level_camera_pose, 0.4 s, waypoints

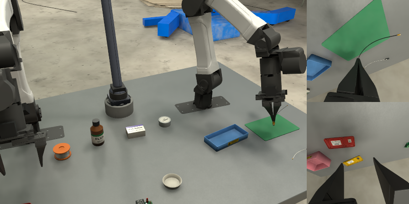R -289 470 518, 14 92 -37, 94 -1 34, 75. L 378 543 816, 11 92 -38, 92 -24 -32, 1. Camera 593, 0 51 86, 100 0 0
R428617380514592463594499534075 L595636454511592462592476468001

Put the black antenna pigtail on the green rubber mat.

L594644455507593465592480465000
